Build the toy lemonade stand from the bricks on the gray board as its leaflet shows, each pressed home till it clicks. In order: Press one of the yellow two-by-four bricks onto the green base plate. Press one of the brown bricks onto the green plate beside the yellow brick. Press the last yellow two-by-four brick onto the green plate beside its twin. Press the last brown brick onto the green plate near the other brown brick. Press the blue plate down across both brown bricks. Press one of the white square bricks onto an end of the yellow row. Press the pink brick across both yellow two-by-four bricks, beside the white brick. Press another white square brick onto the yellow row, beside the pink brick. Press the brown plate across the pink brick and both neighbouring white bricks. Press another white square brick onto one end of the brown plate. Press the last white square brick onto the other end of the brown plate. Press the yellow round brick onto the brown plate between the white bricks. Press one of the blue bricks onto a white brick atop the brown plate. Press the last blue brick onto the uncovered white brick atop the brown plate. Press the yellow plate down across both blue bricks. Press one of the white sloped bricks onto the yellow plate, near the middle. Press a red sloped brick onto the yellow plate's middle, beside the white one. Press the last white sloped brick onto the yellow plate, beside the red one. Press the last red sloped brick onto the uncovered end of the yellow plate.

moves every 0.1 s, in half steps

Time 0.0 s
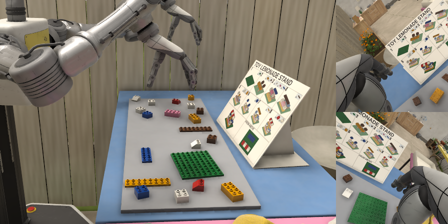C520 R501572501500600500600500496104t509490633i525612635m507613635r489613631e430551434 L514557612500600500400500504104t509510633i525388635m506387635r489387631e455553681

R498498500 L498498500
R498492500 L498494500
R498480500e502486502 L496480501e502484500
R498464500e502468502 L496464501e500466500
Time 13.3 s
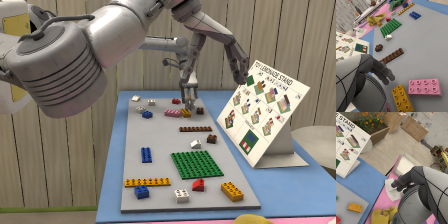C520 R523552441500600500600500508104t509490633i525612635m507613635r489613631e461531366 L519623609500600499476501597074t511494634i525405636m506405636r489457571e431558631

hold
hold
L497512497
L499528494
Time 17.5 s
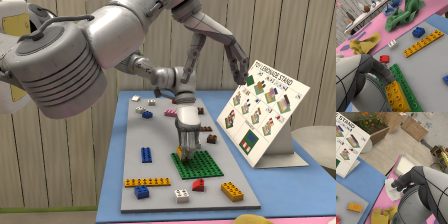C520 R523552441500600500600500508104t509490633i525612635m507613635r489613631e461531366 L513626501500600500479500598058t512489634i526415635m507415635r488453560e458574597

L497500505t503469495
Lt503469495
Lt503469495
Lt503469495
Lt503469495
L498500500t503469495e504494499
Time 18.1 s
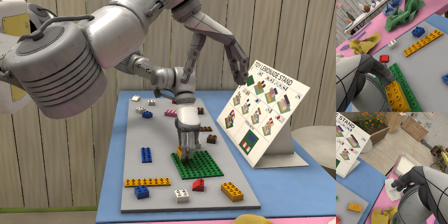C520 R523552441500600500600500508104t509490633i525612635m507613635r489613631e461531366 L513626501500600500479500598058t512489634i526415635m507415635r488453560e458574597

L500502500t503469495
L500504500498500500500t503469495
L498504500t503469495
L498506500t503469495
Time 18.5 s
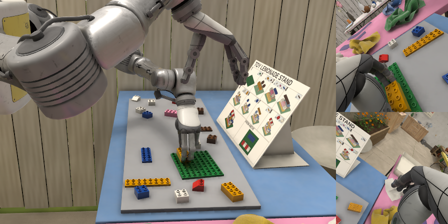C520 R523552441500600500600500508104t509490633i525612635m507613635r489613631e461531366 L513628501500600499479501598058t512489634i526415635m507415635r488453560e458574597

L498506500t503469495
L498504502t503469495
Lt503469495m499515497
Lt503469495
Lt503469495
Lt503469495
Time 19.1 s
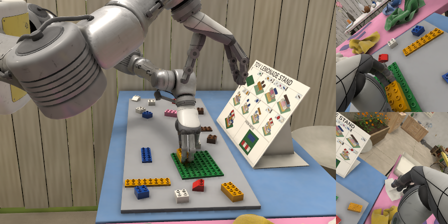C520 R523552441500600500600500508104t509490633i525612635m507613635r489613631e461531366 L513628501500600499479501598058t512489634i526415635m507415635r488453560e458574597

L498508502t503470495
L498516502t503470495
L497524503t503470495
L497528503t503469495m500515496
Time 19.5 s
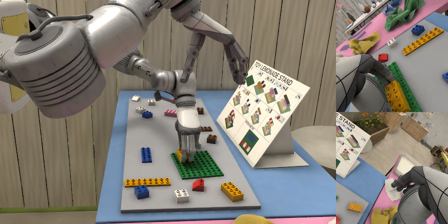C520 R523551441500600500600500509104t509490633i525612635m507613635r489613631e461531366 L513629501500600499479501598058t512489634i526415635m507415635r488453560e458575596

L497526503t504467494i498515498
Lt503466494i498516498m499516496
L498520502t501483498i499508499m499508498
L498510502t500500501i501500500m500500501
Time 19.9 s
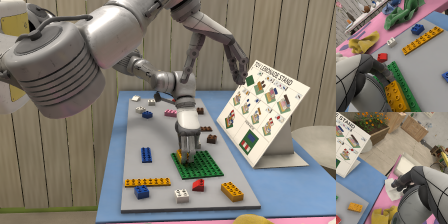C520 R523552441500600500600500508104t509490633i525612635m507613635r489613631e461531366 L513630501500600499479501598059t512490633i526416635m507416634r488453560e458575596

L497504505t500500501i500499500m500499501
L497498505t500500501i500499500
L497496503t500500499i500499500m500499500
L497496503i500499500m500499500
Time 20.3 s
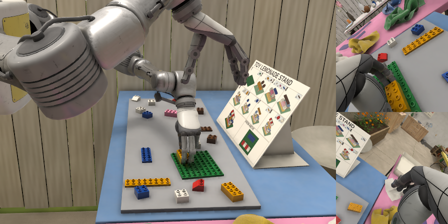C520 R524552441500600500600500508104t509490633i525612635m507613635r489613631e461531366 L513629501500600499479501598062t512492634i526413635m507413635r488453560e458575596

Lt499504499i500495500m500495500
Lt499506500i500491500m500489500r500502505
Lt499504500m500492500r500501505
Lt500500501r501501506
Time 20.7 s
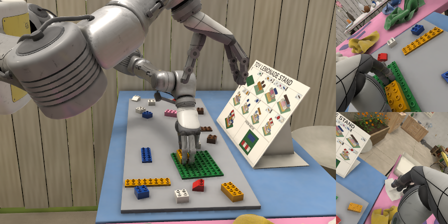C520 R523552441500600500600500508104t509490633i525612635m507613635r489613631e461531366 L513629501500600499479501598076t511497633i526405635m507404635r488454565e458575597

Lt500498500r501501505
L498496500t500498500r500501505
Lr500502504
Lt500499500
hold
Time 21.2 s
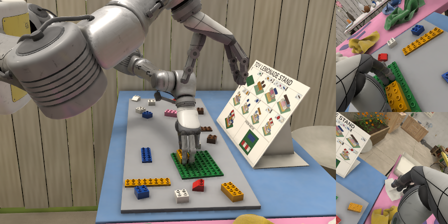C520 R523552441500600500600500508104t509490633i525612635m507613635r489613631e461531366 L513629501500600499479501598074t511494634i526404635m507404635r489457571e458575597

hold
L497480503500498500500t501496500i500505500m500504500
L498462509500496500500t501493500i500508500m500507500
L505450534500490500500t502490500i500511500m500510500
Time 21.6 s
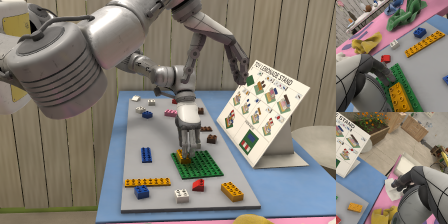C520 R523552441500600500600500508104t509490633i525612635m507613635r489613631e461531366 L513625502500600500478500597066t512491634i526409635m507408635r489457571e458573598

L509448561500482500500t502489500i500510500m500510500
L514458593500472500500t501491500i500505500m500505500
L519474615500464500500t500497500i500505500m500505500
L523486622500462500500t500498500m500504500
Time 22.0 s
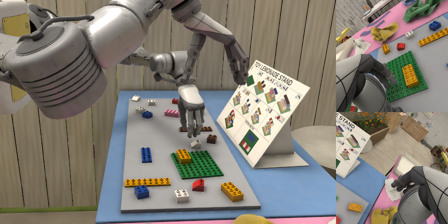C520 R523552441500600500600500509104t509490633i525612635m507613635r489613631e461531366 L518616524500600499455501589046t514480634i526419635m507418635r489457571e451568611

L523494622500462500500t500498500i499502500m500503500
L523500622500462500500t501488498i499506499m500506498r500499498
L521500622500462500500t500499500i499500500m500501500r500499500
L521502622502462500500i500499500r500500501
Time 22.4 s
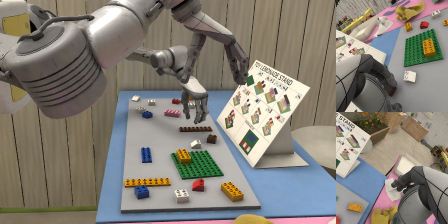C520 R523552441500600500600500508104t509490633i525612635m507613635r489613631e461531366 L523616551500600499431501573037t515475633i525422635m507422635r489456570e438565624

L522504620502462500500e462484533
L522506620502462500500m500499500
L523508622502462500500
L523508622502462500500
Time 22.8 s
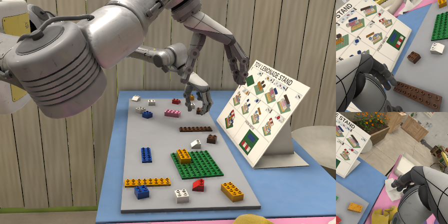C520 R523552441500600500600500508104t509490633i525612635m507613635r489613631e461531366 L529618578500600500413500550041t514478634i525420635m507420635r489457572e429562631

L520508620500462500500
L520510620502462500500
L522512618502464500500
L521512604502466500500
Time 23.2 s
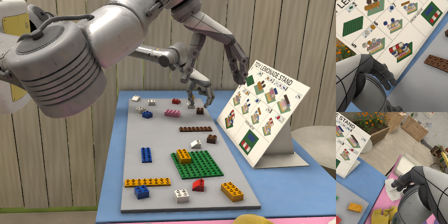C520 R523552441500600500600500508104t509490633i525612635m507613635r489613631e461531366 L534620604499600499403500524042t514478634i525420635m507420635r489457572e424562634

L515514589502472500500
L509514559502480500500
L505512532502488498500
L503506512
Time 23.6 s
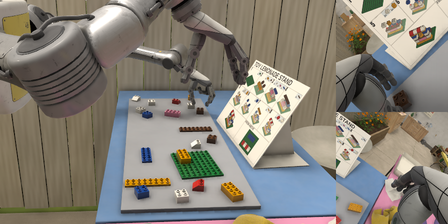C520 R523552441500600500600500508104t509490633i525612635m507613635r489613631e461531366 L536623616500600499401500510042t514478634i525420635m507420635r489457572e424563634

hold
hold
hold
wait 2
L497498497
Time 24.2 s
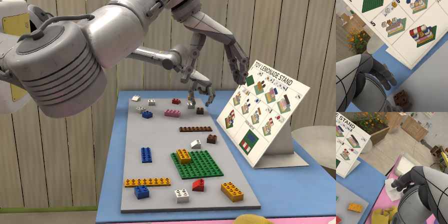C520 R523552441500600500600500508104t509490633i525612635m507613635r489613631e461531366 L536624616500600500401500511042t514478634i525420635m507420635r489457572e424563634

hold
hold
L500498498
hold
